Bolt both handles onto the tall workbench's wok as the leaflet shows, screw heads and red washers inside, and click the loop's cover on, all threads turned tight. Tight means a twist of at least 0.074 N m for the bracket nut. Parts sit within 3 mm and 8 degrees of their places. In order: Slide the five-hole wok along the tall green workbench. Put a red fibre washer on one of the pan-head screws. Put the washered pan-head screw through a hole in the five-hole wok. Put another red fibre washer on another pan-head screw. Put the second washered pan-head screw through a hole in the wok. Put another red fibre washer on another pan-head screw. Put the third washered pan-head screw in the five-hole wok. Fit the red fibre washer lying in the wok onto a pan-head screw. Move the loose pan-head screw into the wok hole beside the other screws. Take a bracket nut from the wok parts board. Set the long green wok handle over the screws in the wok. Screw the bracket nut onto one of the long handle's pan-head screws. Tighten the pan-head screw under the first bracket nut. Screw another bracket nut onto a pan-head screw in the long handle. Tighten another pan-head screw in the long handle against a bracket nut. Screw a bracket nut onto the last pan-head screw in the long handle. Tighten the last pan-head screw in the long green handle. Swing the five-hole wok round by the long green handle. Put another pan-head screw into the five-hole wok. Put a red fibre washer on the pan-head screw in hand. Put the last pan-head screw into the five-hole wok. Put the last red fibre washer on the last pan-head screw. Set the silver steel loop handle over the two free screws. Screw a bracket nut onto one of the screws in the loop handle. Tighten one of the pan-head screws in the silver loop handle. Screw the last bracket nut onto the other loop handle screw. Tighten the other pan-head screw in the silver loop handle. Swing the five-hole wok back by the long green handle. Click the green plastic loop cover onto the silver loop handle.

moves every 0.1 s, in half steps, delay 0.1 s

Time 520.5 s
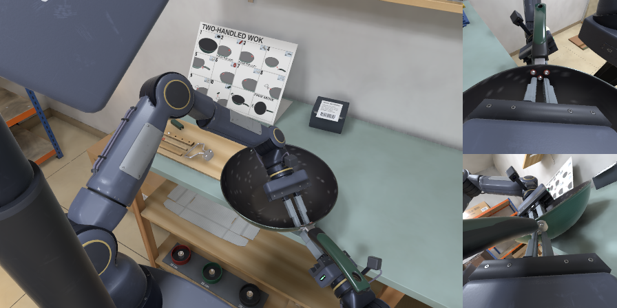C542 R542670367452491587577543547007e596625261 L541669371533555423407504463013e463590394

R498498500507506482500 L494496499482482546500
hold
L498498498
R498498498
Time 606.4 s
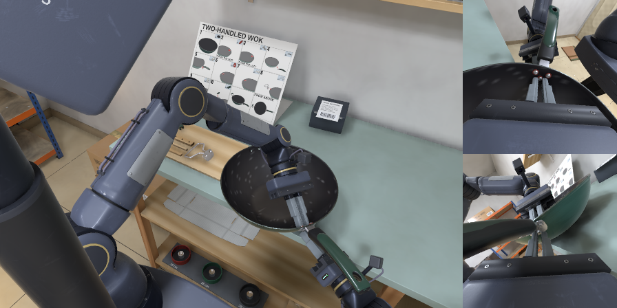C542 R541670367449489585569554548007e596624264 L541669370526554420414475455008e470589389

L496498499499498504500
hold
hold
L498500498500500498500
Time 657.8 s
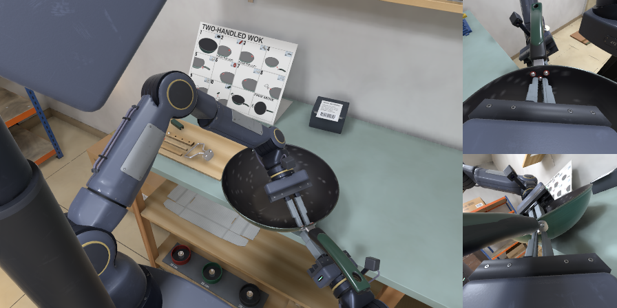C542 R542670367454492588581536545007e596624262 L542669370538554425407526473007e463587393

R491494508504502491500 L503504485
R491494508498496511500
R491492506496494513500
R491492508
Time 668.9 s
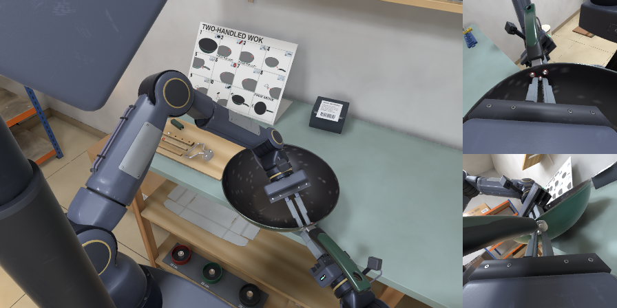C542 R542670367451489586573550548007e596622265 L543669370540554426409535477008e461588395

R491494508498498502500
hold
hold
R492496503 L500504488500500500505
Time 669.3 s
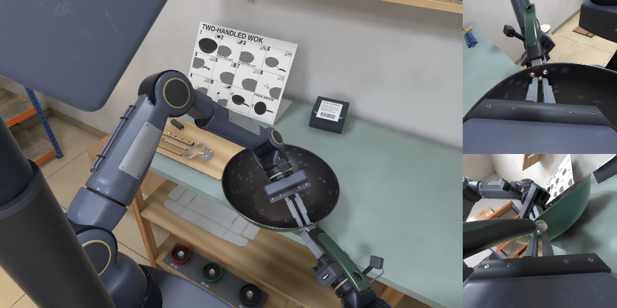C542 R542670367449489585569553548007e596621267 L543669370540554426409535477008e461588394

R494496499 L500504490497498507500
L495502495484486537500
L492500499472472570500
R496498501 L490498500465464590500
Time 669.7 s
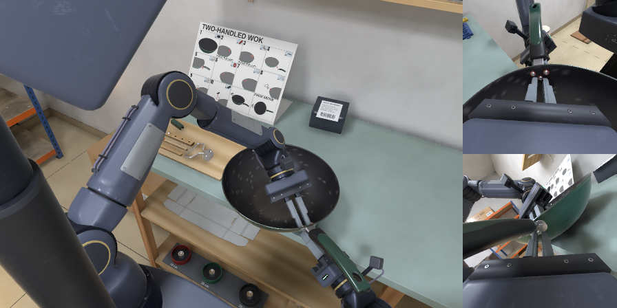C542 R542670367449489585569554548007e596621266 L542669370536554424407518469013e463588393

L492496499465466588496
L493496497478478557500
L496498499492490522500
hold
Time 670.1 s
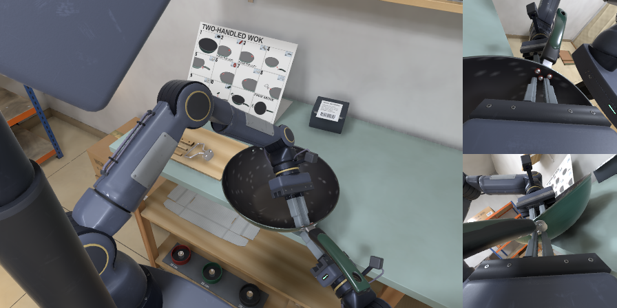C542 R542670367449489585569554548007e596621267 L542669370524554419419465453010e472590389

L498500500500500500500
hold
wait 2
L497500496
L497500494
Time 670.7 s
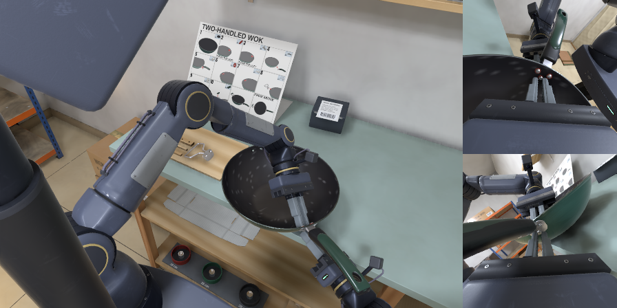C542 R542670367449489585569554548007e596621267 L541669370524554419419465453009e472590389

R494496503 L501502492
R493494507 L502502489
L502504489
L502502489500500500495
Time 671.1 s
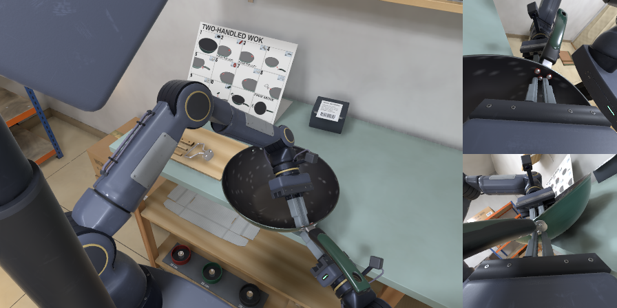C542 R542670367449489585569554548007e596621267 L541669370524554419419465453009e472590389

L502502489500500500495
R493494507 L502502489500500500495
hold
hold
hold
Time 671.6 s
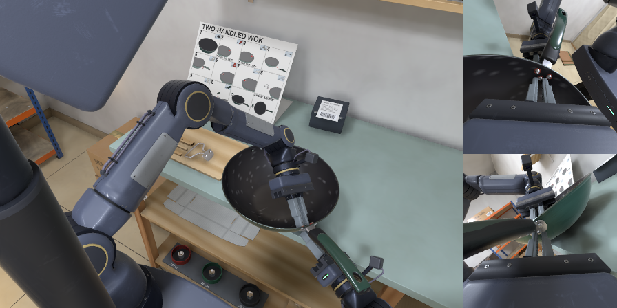C542 R542670367449489585569554548007e596621267 L541669370524554419419465453008e472590389

R494494509506506487500 L502504489507508481500
R494496509511512472500 L504504491516514463500
R494496509516514463500e497526474 L504504491520518452500
R493496507514512465500e496528476 L504504489518518454500
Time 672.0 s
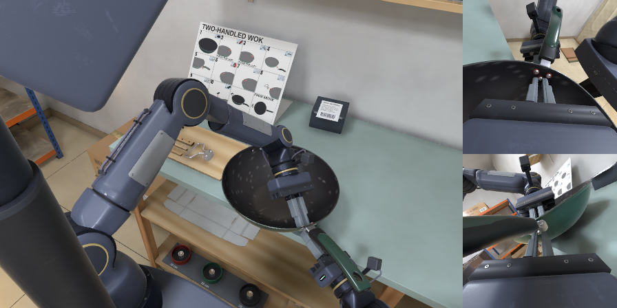C542 R542670367453491588578542546007e596622264 L542669370528555421412482456008e470589389

R493494507508508478500e497518484 L502504489511514472500
R493494507503502491500
R491494508496494511500 L502504489502502498500
R491494506490488526500
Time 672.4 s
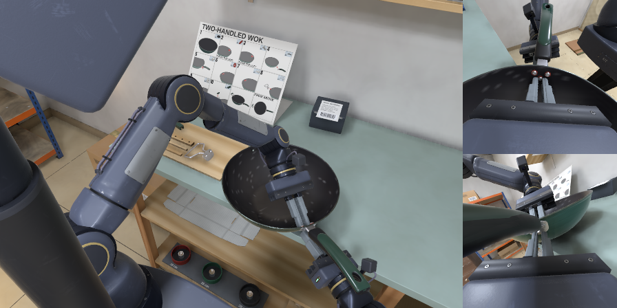C542 R542670367456493589584531544007e595625260 L542669370531555423407499462008e467588391

R491492506488486535500
R491492506488486535500
R491492506492490524500
R491494508497496509500 L500504490503502495500
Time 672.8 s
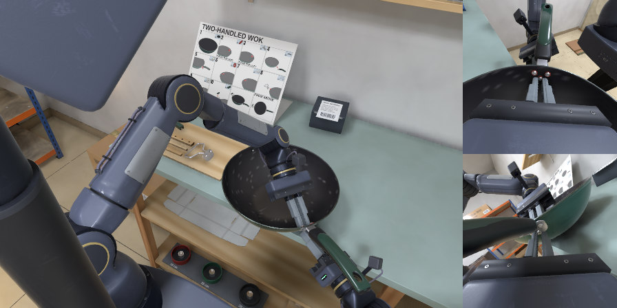C542 R542670367450490586571552548007e596622265 L542669370532555423408500462008e467588391

R493494507506504489500 L502504489509508480500
R493494507511510472500 L502504489514514465500
R493494507514514465500 L504502489518518454500
R493494507514514465500 L504502489518520454500
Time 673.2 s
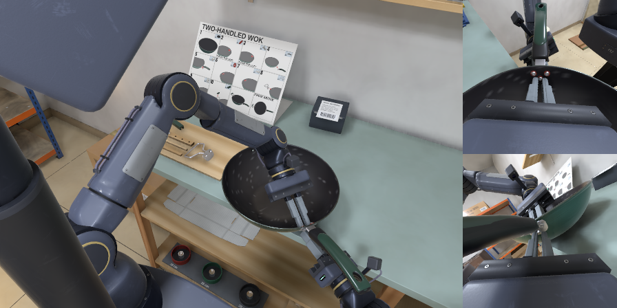C542 R542670367452491587578542547007e596623264 L542669370536555424407517468008e465588392

R493494507510508478500 L504502489513514469500
R493494507503502493500
R491494506496494511500
R489494506490488526500
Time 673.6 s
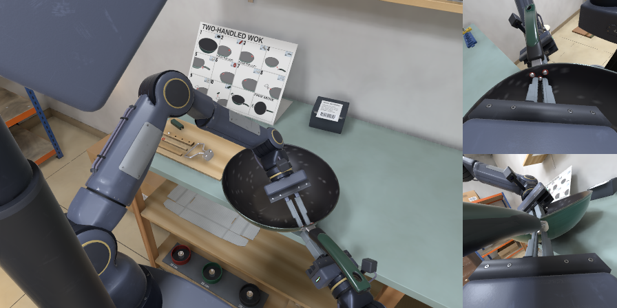C542 R542670367456493589584531544007e596625260 L543669370539554425409535477008e462588394

R489492506488486535500
R489492506488486535500
R491492506492490524500
hold
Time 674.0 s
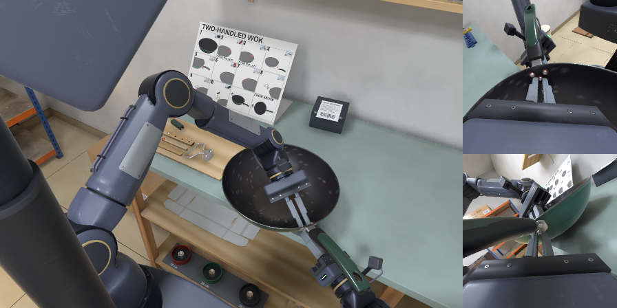C542 R542670367450489586571552548007e596622265 L543669370540554425409535477008e462588394

hold
hold
R494496503 L500504488500500498510
R494496499 L500504490499498504506
L495502495486486537500
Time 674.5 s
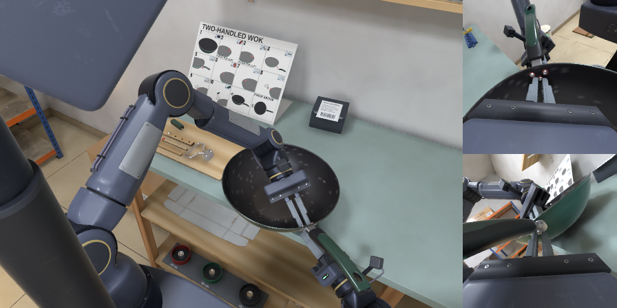C542 R542670367449489586569554548007e596621266 L543669370540553426409535476007e461588395

R494494503 L493500497472472572509
L491500497464464592500
L491498497465464588500
L494498499478478557500
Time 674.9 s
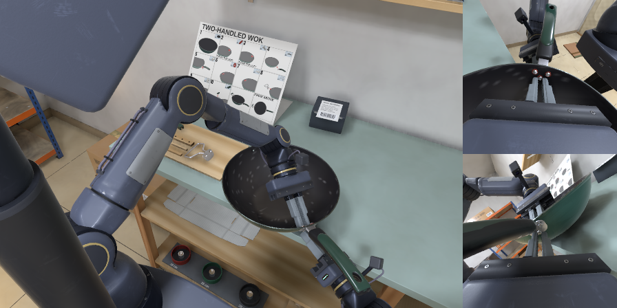C542 R542670367449489585569554548007e596622266 L542669370528555421411483457008e468588390

L496498499492492522500
hold
hold
hold
hold
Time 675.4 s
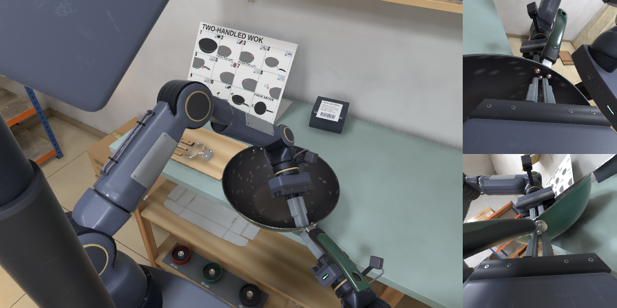C542 R542670367449489585569554548007e596621266 L541669370524554419419465453008e472590389

L498500498
L499500496
R494496503 L501502492
R493494507 L502502487
hold
L502504489500500500495
L502502489500500500495
